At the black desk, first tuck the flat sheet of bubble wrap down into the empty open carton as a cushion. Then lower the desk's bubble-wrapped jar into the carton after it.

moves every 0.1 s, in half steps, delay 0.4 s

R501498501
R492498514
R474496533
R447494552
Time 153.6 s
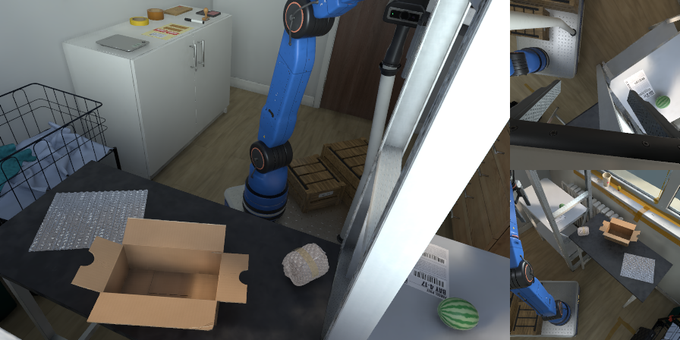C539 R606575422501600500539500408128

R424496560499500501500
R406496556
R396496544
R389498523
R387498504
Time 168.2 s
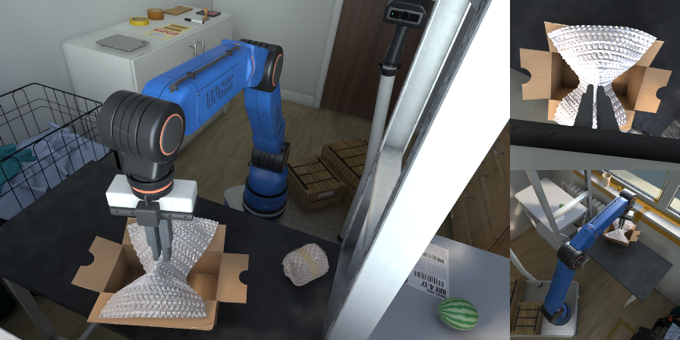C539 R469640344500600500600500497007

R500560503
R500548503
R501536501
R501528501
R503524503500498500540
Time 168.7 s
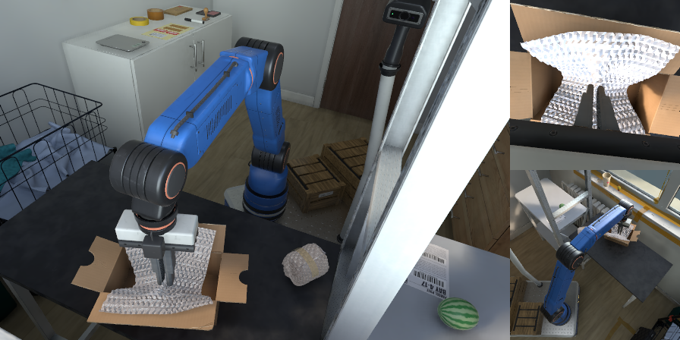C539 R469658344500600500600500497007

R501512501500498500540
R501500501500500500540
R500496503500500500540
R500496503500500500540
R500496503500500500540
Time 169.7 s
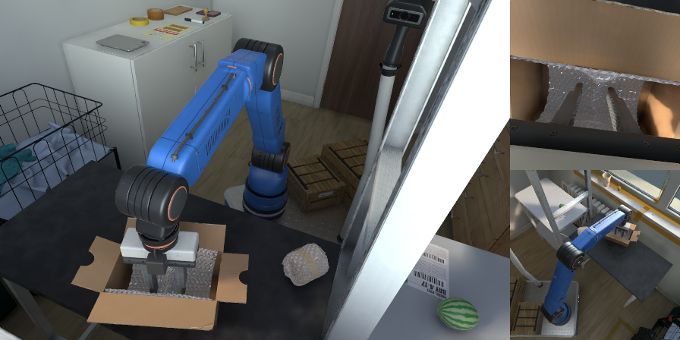C539 R469667344500600500600500498047

R501496501500500500540
R501496501499500501540
R501496501499500501517
hold
hold
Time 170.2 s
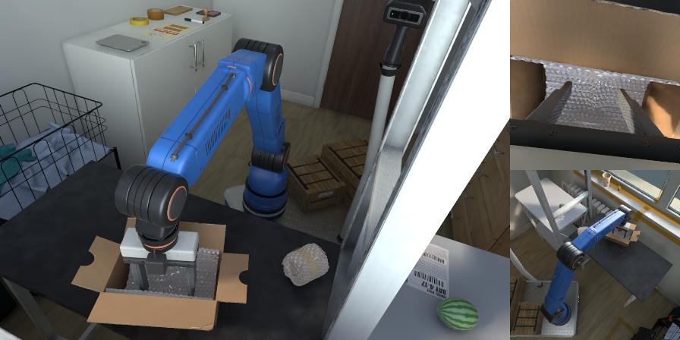C539 R469667344500600501600500498111

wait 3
R500474503
R500448503
R501422501
R501410501
R501400501
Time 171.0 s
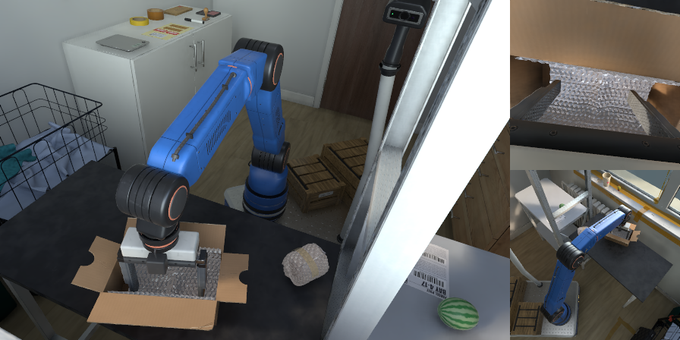C539 R469665344500600500600500498128

R504402504
R523412508499496499500
R545426516499490499500
R574454524496484499500
R594482530494478497500
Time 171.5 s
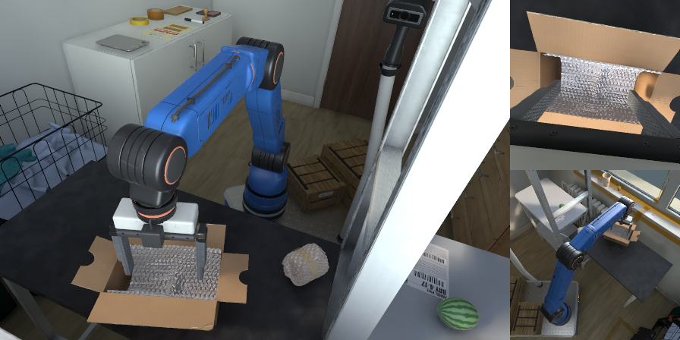C539 R469643344500600500600500498128

R604496534493476499500
R604498534493476499500
R604496534494476497500
R602498532494476497500
R605498532494476497500
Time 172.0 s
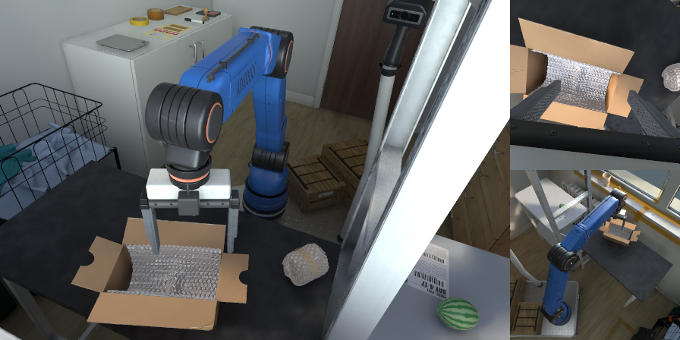C539 R488634350501600496599499513128

R605496532494476497500
R604496534494476497500
R601496534494478497500
R595498531494478497500
R587498528494480497500
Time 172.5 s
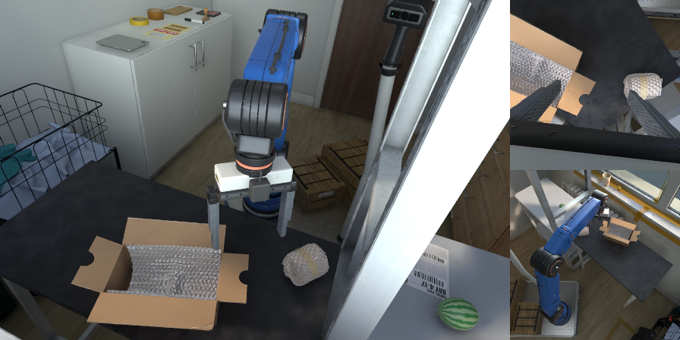C539 R515635358504600491594499534128

R568496522494484497500
R547496515497490497500
R523496508
hold
hold
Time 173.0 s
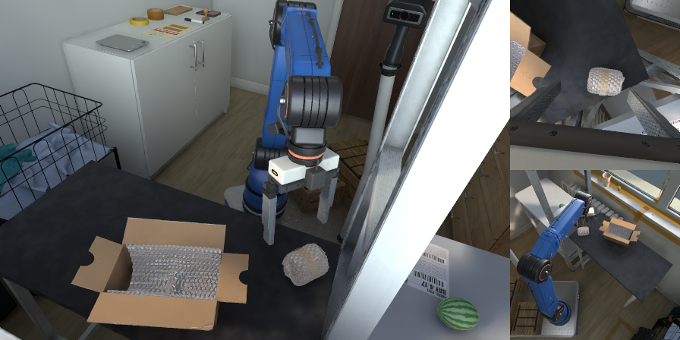C539 R538635366507599487586501551128

R501496501
R501500501
R504518499
R508540494
R511558491499502499500
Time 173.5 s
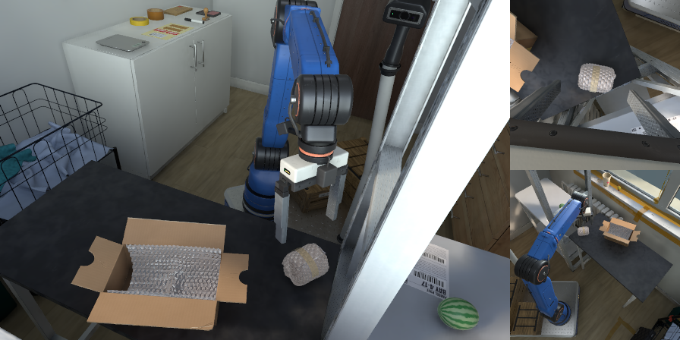C539 R541635366508599487585500552128

R513568490
R510570490
R508568491499500501500
R507566493
R507564493
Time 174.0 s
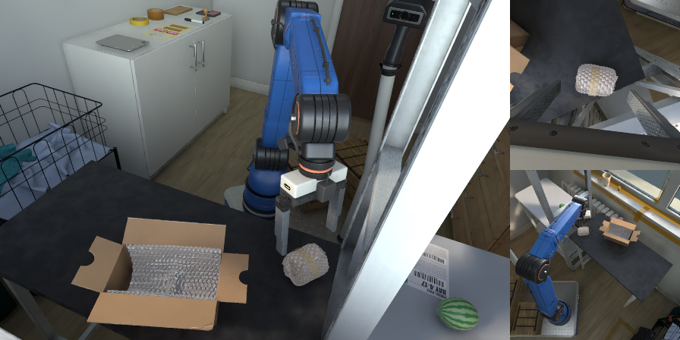C539 R543647365509599487586499551128

R506552494
R504534496
R501516499
R501504501
hold
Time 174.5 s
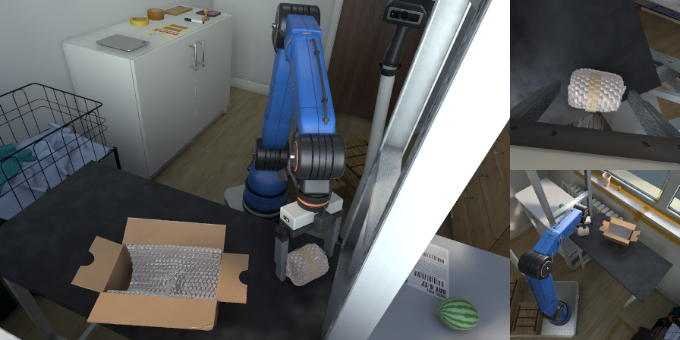C539 R544665362508599487586500551128

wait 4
R500496503
hold
hold
hold
R500496503500500500460
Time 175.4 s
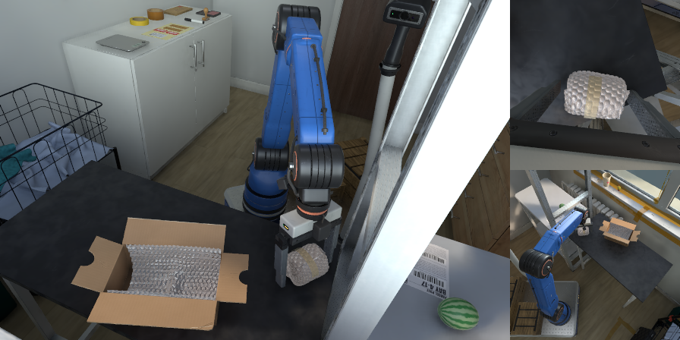C539 R544667362508599486586500551128

R500496503500500500460
R500496503500500500460
hold
R501496501500500500460
R501496501500500500490
R500482503500500500490
R497460506500500500490
R496434510500504500500
R493412513500508500500
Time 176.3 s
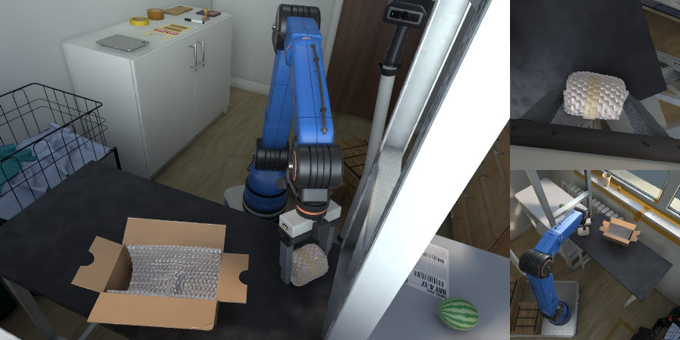C539 R544667362508599487586500551097

R493398516499512501500
R493394516499514501500
R483400512500514500500
R465406505503516500500
R439428494503518500500
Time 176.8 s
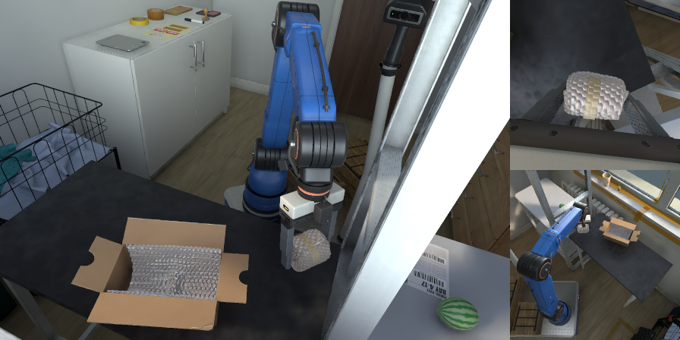C539 R543650364507599486588500547097

R415458481504520501500
R401484473507518501500
R396494469509518503500
R396498469507518504500
R396498469506518503500
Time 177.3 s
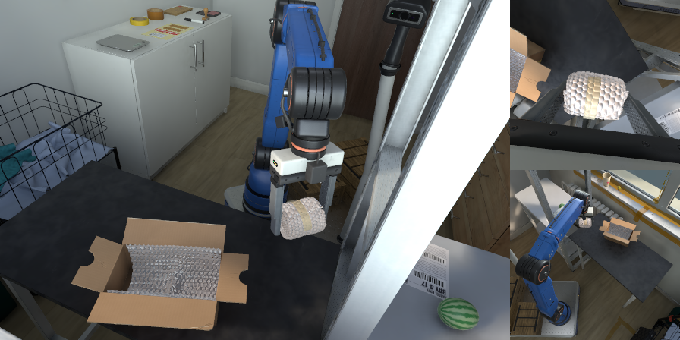C539 R531630364505599487594499533097

R395496470506518503500
R395496470506518503500
R396496469506518503500
R396498469506518503500
R401496470506518503500
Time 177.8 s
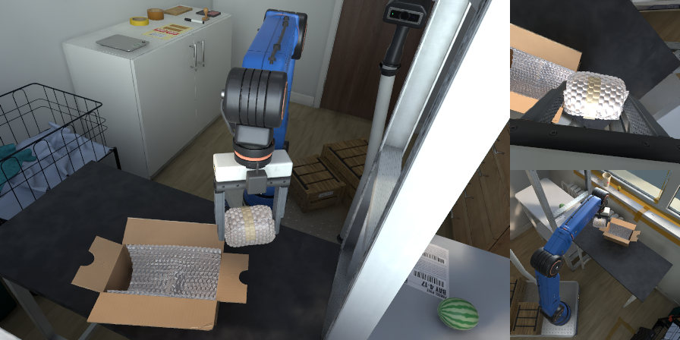C539 R503630355503600493598498517097

R408496474506516503500
R423496478504512501500
R445496485504508501500
R469496492501506501500
R489496497
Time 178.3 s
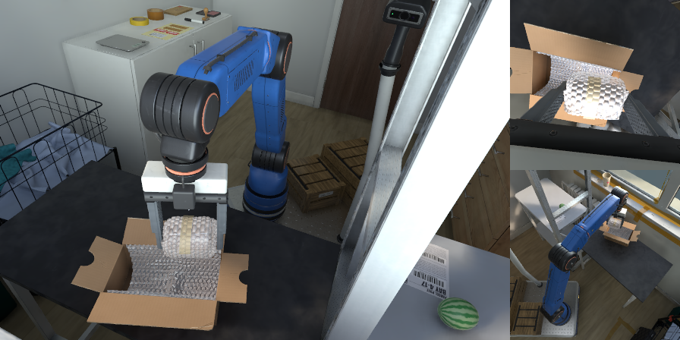C539 R477630346501600498600499502097

hold
hold
hold
hold
R501518501
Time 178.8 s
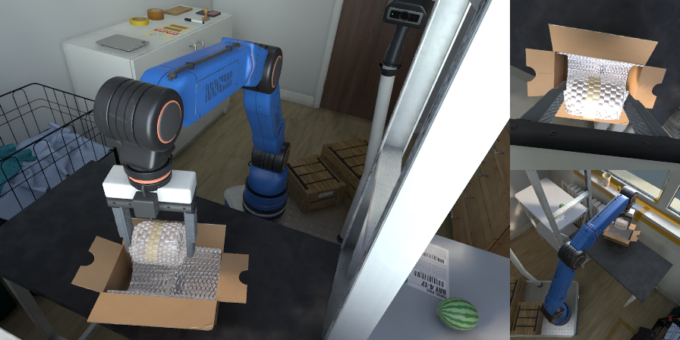C539 R469631344500600500600500497097

R501542501
R501560504501500501500
R501564504
R501568501
R501566501
R501566501
R500562503
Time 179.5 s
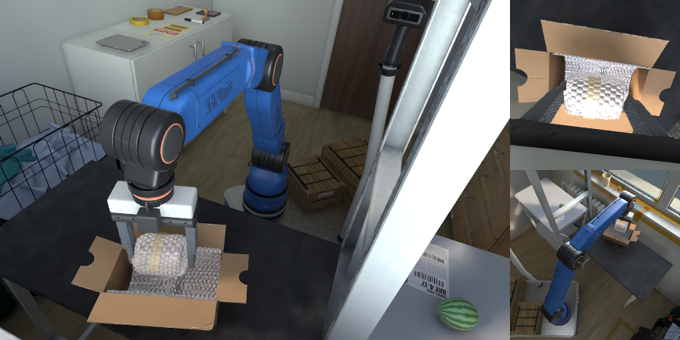C539 R469643344500600501600500497097

R500552503
R500538503
R501518501
R501502501
hold
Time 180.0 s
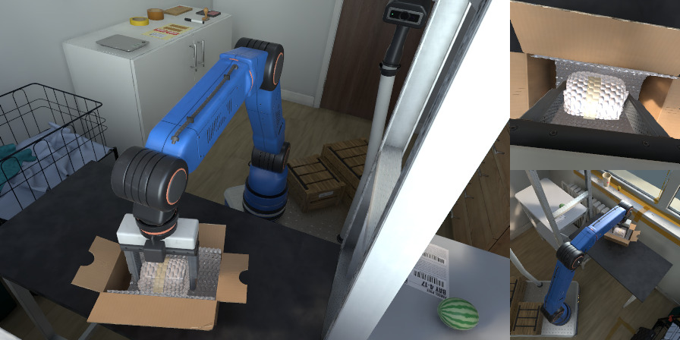C539 R469660344500600501600500497097

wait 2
R501500501
R501504501
R500508503
R500508503
R501508501
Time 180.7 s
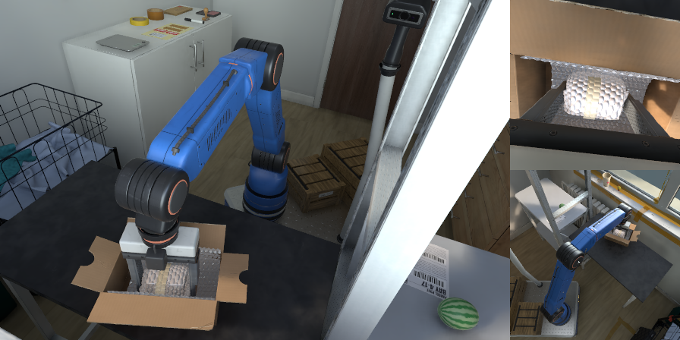C539 R469663344500600500600500497097

R501494501
hold
hold
hold
hold
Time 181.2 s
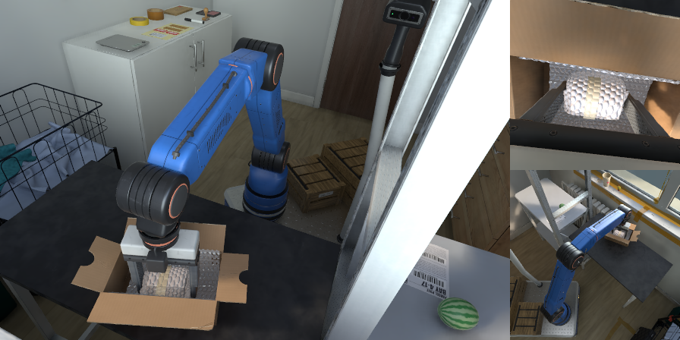C539 R469665344500600500600500497097

hold
R501496501500500500516
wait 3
R500494503
R500478503
R500456503
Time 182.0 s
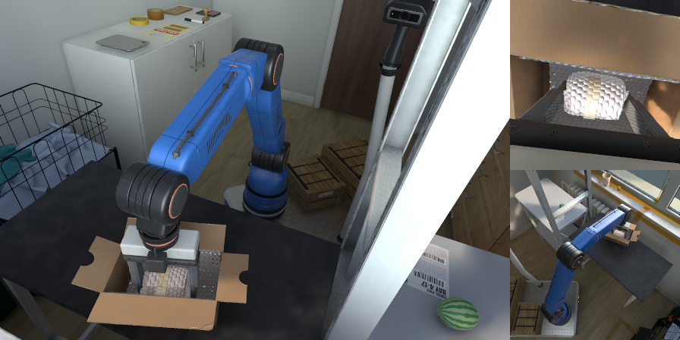C539 R469665344500600501600500497113

R501430501
R501414501
R501402501
R500398503
R500396503
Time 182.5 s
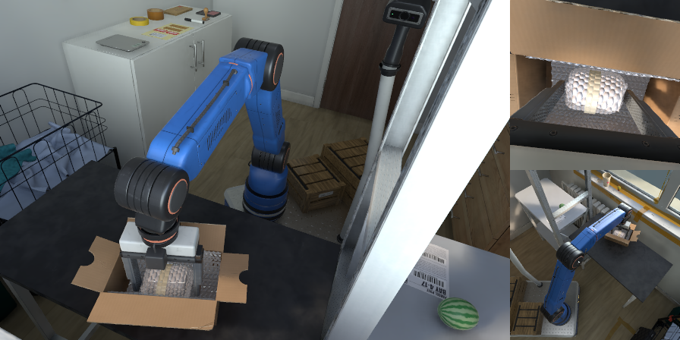C539 R469660344500600501600500497113

R500398503
R501406501
R501416501500500500500
R501436501
R500454503
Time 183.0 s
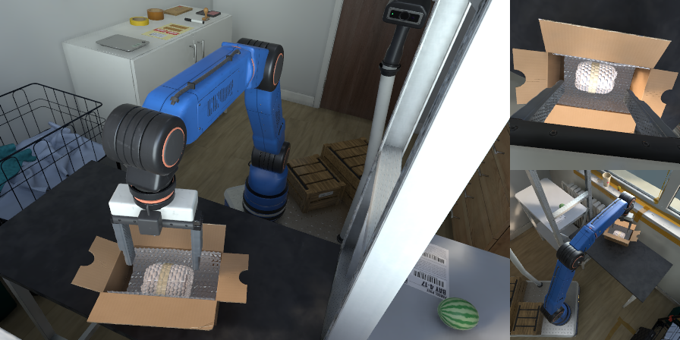C539 R469635344500600500600500497113

R500476503
hold
hold
hold
hold
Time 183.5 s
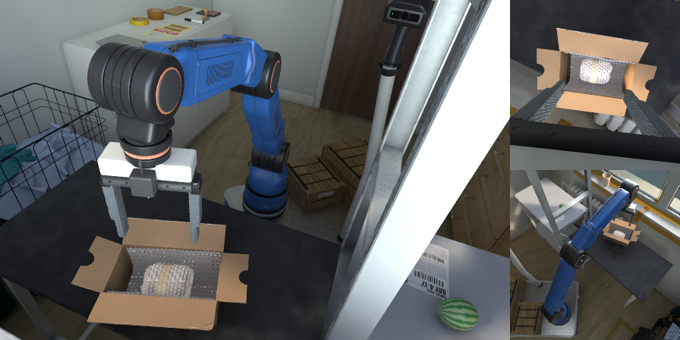C539 R469618344500600500600500497113

hold
hold
hold
hold
hold
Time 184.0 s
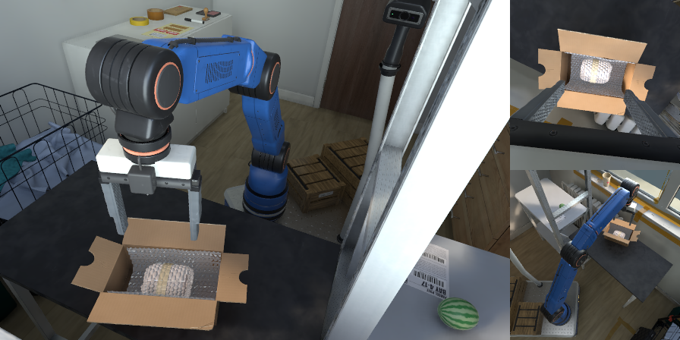C539 R469618344500600500600500497113

hold
hold
hold
hold
hold
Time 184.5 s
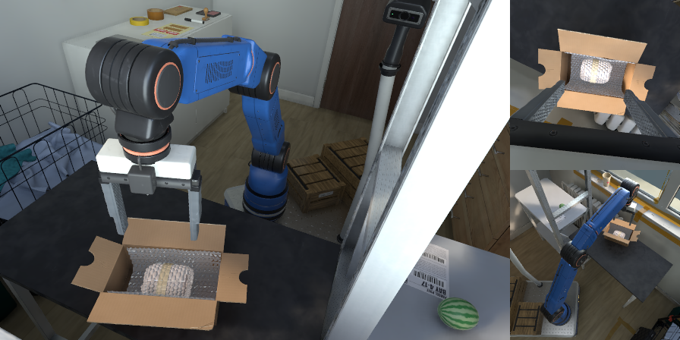C539 R469618344500600500600500497113

done
